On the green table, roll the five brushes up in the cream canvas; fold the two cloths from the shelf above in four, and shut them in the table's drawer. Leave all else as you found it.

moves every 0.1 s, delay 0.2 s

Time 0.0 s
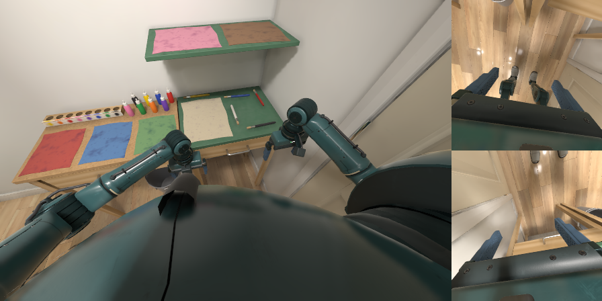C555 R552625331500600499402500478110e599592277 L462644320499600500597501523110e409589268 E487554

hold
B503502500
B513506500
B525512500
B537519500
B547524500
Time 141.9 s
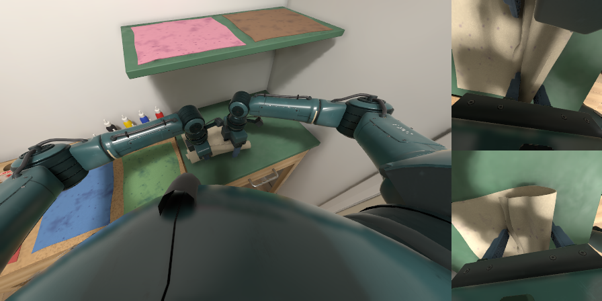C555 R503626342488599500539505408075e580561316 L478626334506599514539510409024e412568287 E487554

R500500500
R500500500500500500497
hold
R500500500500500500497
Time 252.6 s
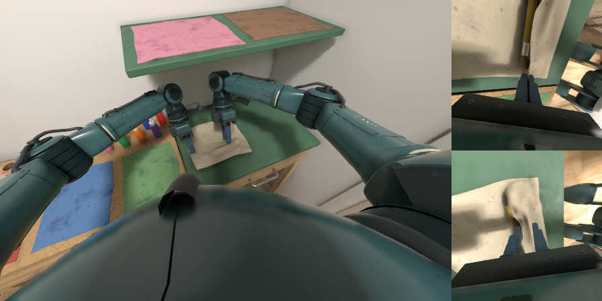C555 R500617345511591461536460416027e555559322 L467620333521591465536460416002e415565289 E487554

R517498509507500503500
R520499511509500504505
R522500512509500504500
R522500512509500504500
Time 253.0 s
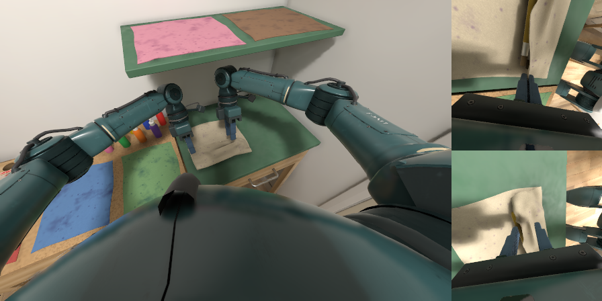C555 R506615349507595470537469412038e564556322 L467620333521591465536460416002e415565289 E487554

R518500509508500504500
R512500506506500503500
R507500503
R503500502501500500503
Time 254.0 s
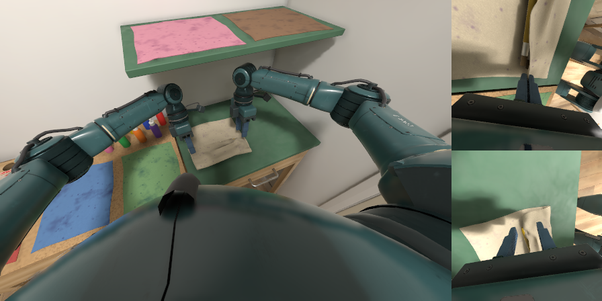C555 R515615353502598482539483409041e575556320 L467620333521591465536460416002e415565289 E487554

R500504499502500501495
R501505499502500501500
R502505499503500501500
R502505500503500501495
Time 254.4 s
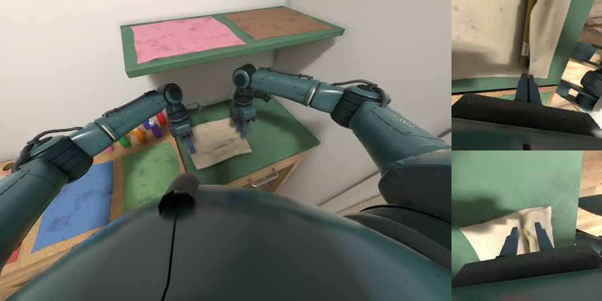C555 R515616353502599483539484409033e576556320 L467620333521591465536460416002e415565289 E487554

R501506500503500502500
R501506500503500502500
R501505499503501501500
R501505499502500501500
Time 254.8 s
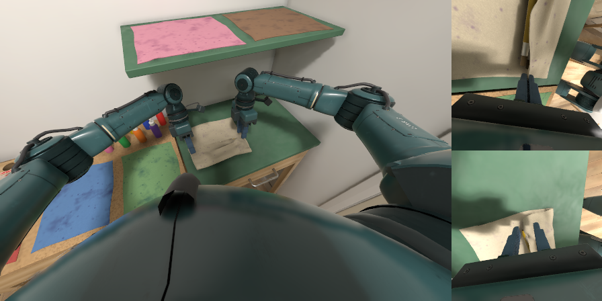C555 R515618353499599488539489409028e579558318 L467620333521591465536460416002e415565289 E487554

R501506500502500501500
R501506500
R500506500501500500500
R500506500
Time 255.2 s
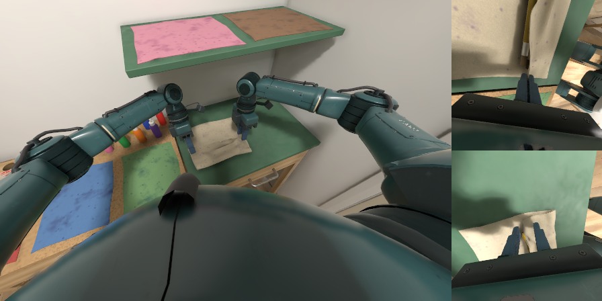C555 R516621353498600491539493408028e581559317 L467620333521591465536460416002e415565289 E487554

R500506500
R500506500
R499506500501500500500
R500506500
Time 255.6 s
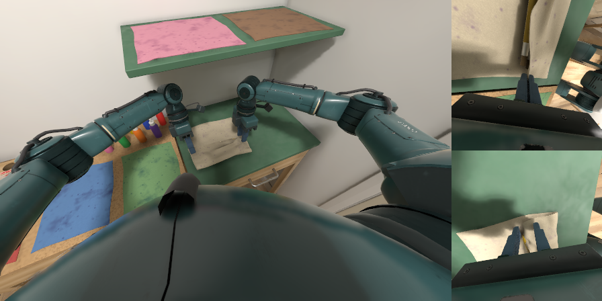C555 R516623353498600492539493408028e580560317 L467620333521591465536460416002e415565289 E487554

R500505500
R500504500
R500502500500500501500
hold
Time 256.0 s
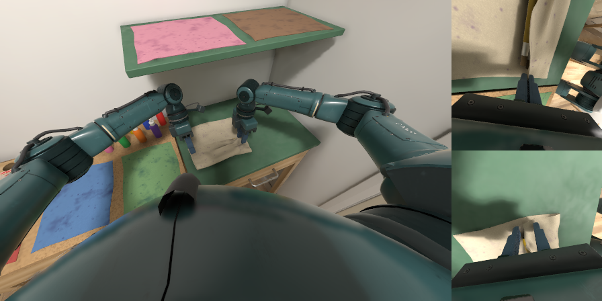C555 R516625353498600493539494408028e580561317 L467620333521591465536460416002e415565289 E487554

hold
hold
R500500499500500500495
R501500498
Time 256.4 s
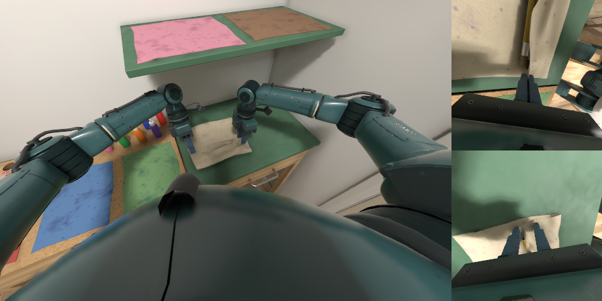C555 R516626353497600493539494408028e581561317 L467620333521591465536460416002e414565289 E487554

R501500498500500500495
R501500498
R500500499500500500495
hold
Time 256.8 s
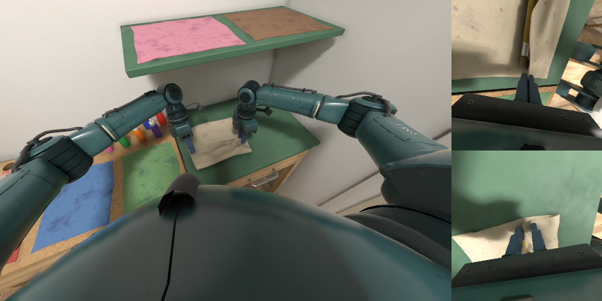C555 R516626352497600493539495408018e581561316 L467620333521591465536460416002e414565289 E487554

R500500500500500500496
hold
R501500499500500500497
hold
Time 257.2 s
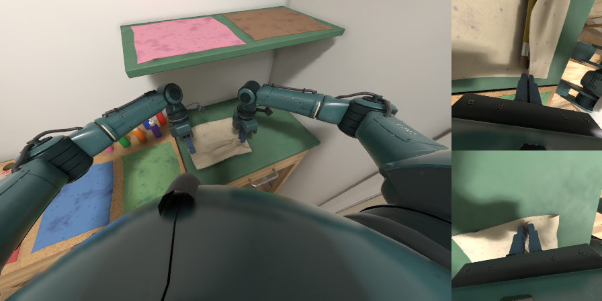C555 R516626352497600493539495408008e581561316 L467620333521591465536460416002e415565289 E487554

hold
hold
R500502500500500500497
hold
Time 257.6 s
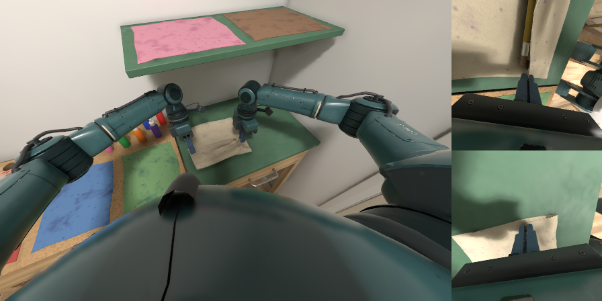C555 R516625352497600493539495408004e582561316 L467620333521591465536460416002e415565289 E487554

hold
hold
hold
R500503500500500499504
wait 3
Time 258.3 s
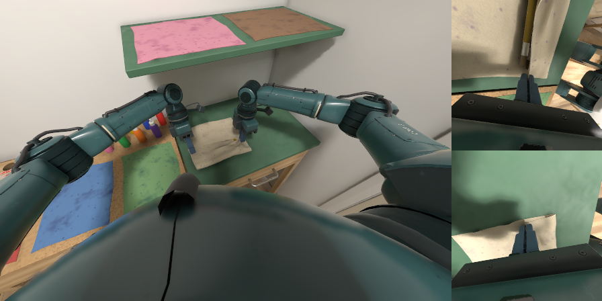C555 R516625352497600493539495408002e581561316 L467620333521591465536460416002e415565289 E487554

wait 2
R500502500
R500501500499500500500
R500500500497500499500
R499499501496500499500
R499497501495500498500
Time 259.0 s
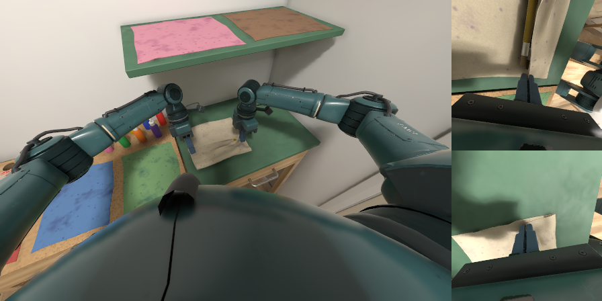C555 R516625352498600491539493408002e581560317 L467620333521591465536460416002e415565289 E487554

R499496502495500498500
R499495502495500498500
R499494502495500498500
R500494502495500498500
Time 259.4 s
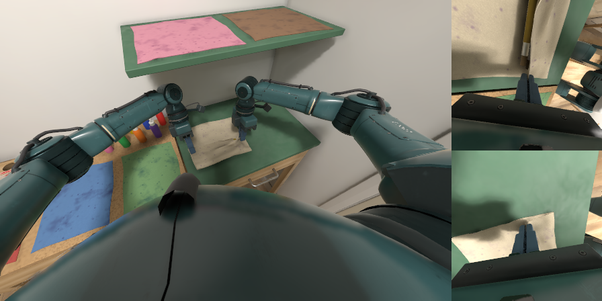C555 R516624352500599485539486409002e578560318 L467620333521591465536460416002e415565289 E487554

R500495501495500498500
R500495501495500498500
R500495502495500498500
R499495502496500498500
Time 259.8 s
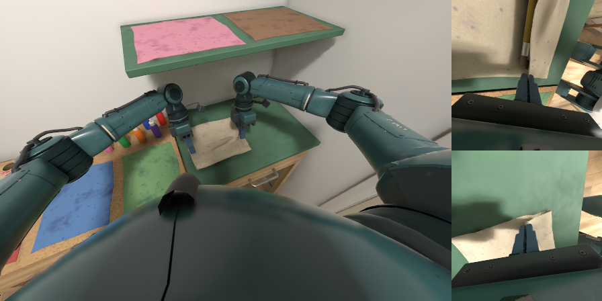C555 R516621353503597478538478410002e574559319 L467620333521591465536460416002e415565289 E487554

R500497501497500498500
hold
hold
hold
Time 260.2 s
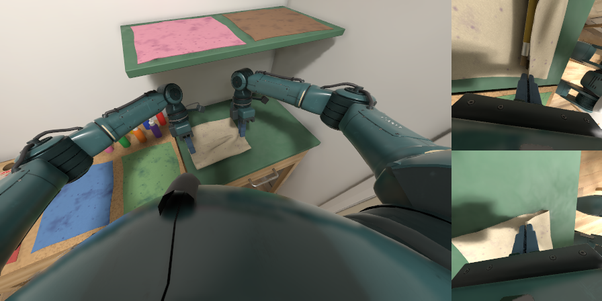C555 R516620353506596473538473412002e570558321 L467620333521591465536460416002e415565289 E487554

hold
R500500501499500500500 L499500501
R500500502498500499500 L499501502499500500500
R499500504497500499500 L499501503
R499501505497500499500 L498501504499500499500
R499501505497500498500 L498501504
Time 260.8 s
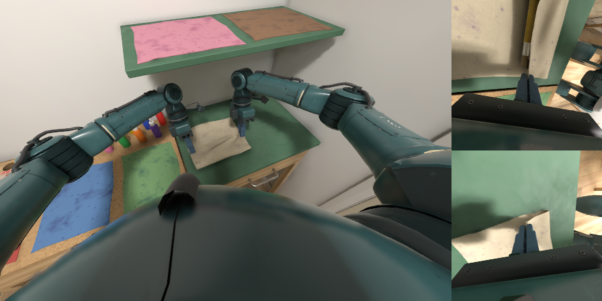C555 R516620354506595471538470412002e568558321 L467620333521591464536459416002e415565290 E487554

R499501505497500498500 L498501504499500500500
R499500505497500498500 L498500504499500500500
R500500505497500498500 L498501504
R499501505497500498500 L498501504499500500500
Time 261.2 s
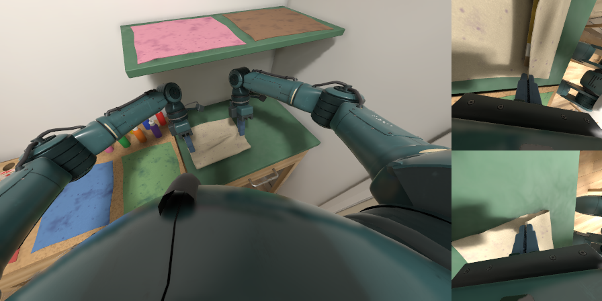C555 R515620356508594467537466413002e564558322 L466620335521591464536458416002e416564290 E487554

R499502505497500499500 L498502505499500500500
R499502504496500499500 L498502504499500499500
R499503503497500498500 L499503503499500499500
R499504502497500498500 L499504502498500499500
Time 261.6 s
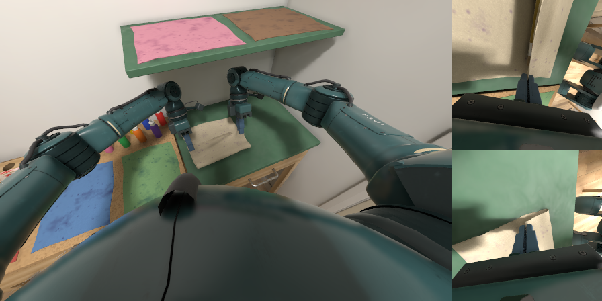C555 R515620358510592462536461415002e558558323 L465621337522590462535457417002e419564291 E487554

R500505502 L499506502
R500505502498500499500 L499506502499500500500
R500506502497500499500 L499506502499500500500
R499505501497500499500 L499505501
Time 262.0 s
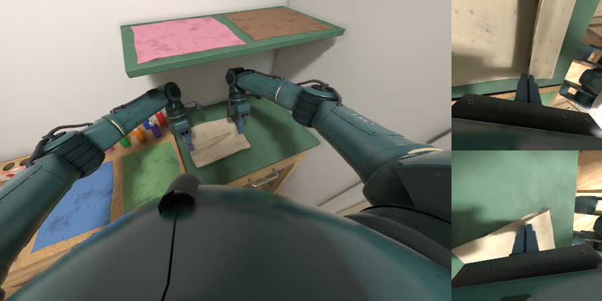C555 R515622359512590458535457417002e552558323 L465623338523589460535455418002e421564292 E487554

R499504501 L499504501499500500500
R500503501499500499500 L500503501
hold
L500501500
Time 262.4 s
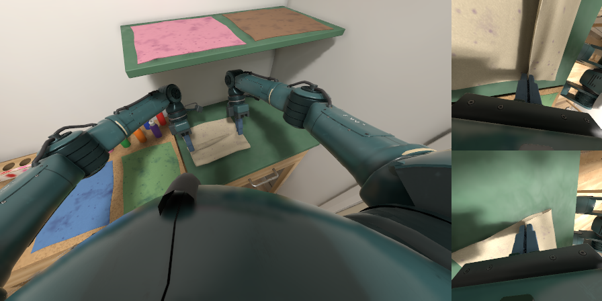C555 R515624360513588455535454418002e546558322 L464625338523588459535453419002e423564292 E487554

hold
hold
hold
R500500500501500500500
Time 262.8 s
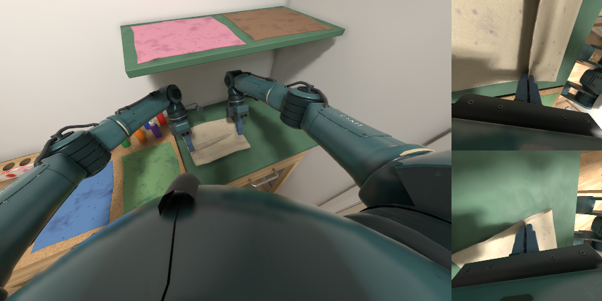C555 R514624360513588455534453419002e545558322 L464625338523588459535453419002e423564292 E487554

R500500499502500501500 L500501499501500500500
R501501499504500502500 L500502498504500501500
R501502499505500502500 L500502498506500503500e486499496
R501502498507500503500e527499501 L500502497507500504500
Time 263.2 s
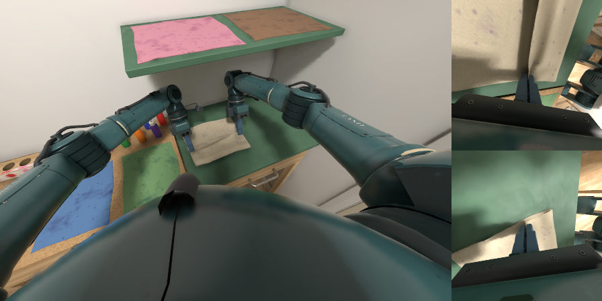C555 R514624360513589456535454418002e547558322 L464625338523589460535454418002e423565292 E487554

R501502497508500503500 L500502497507500503500
R501502497507500503500 L500502496507500503500
R501503497506500503500 L500503496507500503500
R502503497505500503500 L500503496505500502500
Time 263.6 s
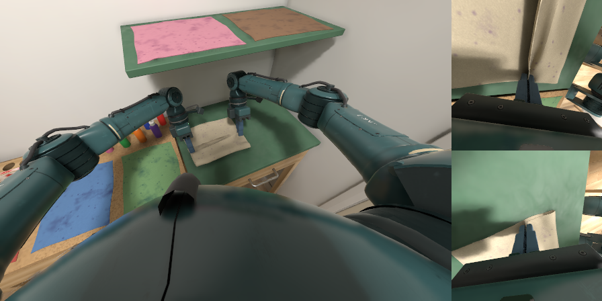C555 R515625359509594467537466414002e560558322 L464626337519594470537465414002e415565290 E487554

R500500500500500500500 L500500500500500500500
R499501502499500499500 L499501502499500500500
hold
hold
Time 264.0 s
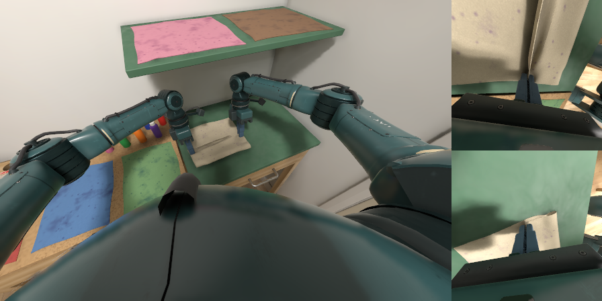C555 R515625358507595470537470412002e562559322 L465626337517595474537470412002e414565289 E487554

hold
hold
hold
hold
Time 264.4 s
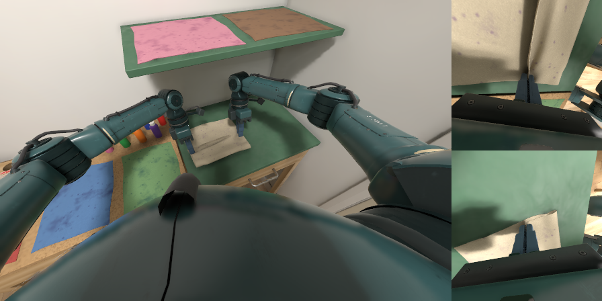C555 R515625359507595471537470412003e563559322 L465626337517595475537470412002e414565289 E487554

hold
hold
hold
hold
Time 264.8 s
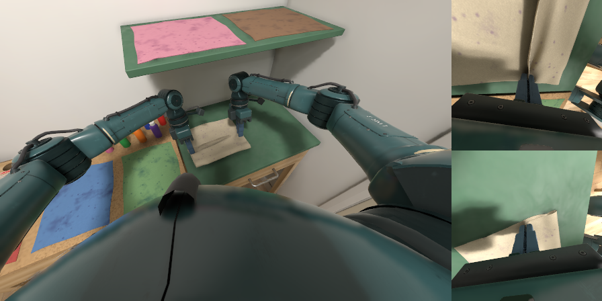C555 R515625359507595471537470412003e563559322 L465626337517595475537470412002e414565289 E487554

hold
hold
hold
hold
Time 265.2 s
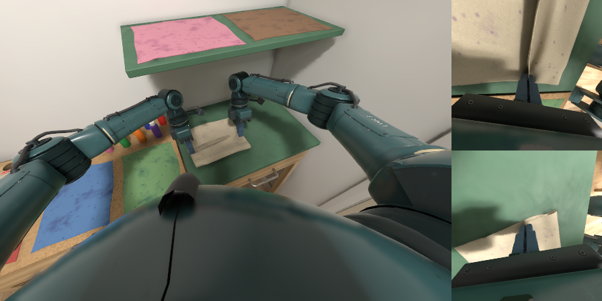C555 R515625359507595471537470412003e563559322 L465626337517595475537470412002e414565289 E487554

hold
hold
hold
hold
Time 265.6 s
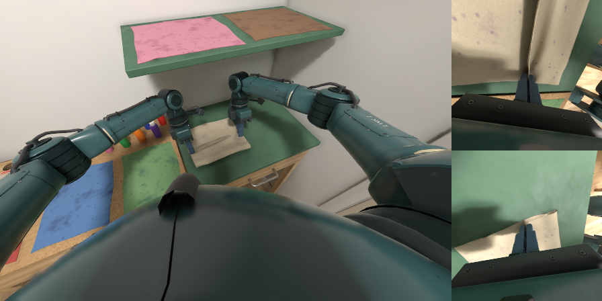C555 R515625359507595471537470412003e563559322 L465626337517595475537470412002e414565289 E487554

hold
hold
hold
hold
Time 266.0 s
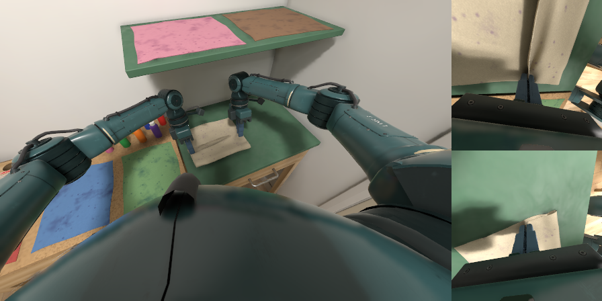C555 R515625359507595471537470412003e563559322 L465626337517595475537470412002e414565289 E487554

hold
hold
hold
hold
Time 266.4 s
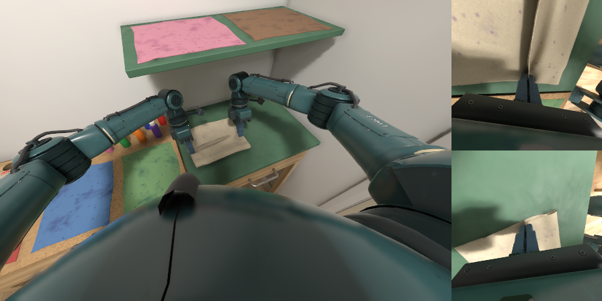C555 R515625359507595471537470412003e563559322 L465626337517595475537470412002e414565289 E487554

hold
hold
hold
hold
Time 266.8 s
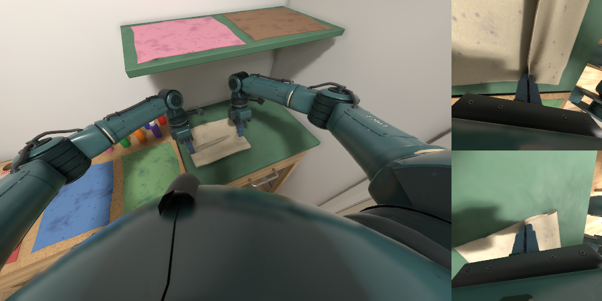C555 R515625359507595471537470412003e563559322 L465626337517595475537470412002e414565289 E487554

hold
hold
hold
hold
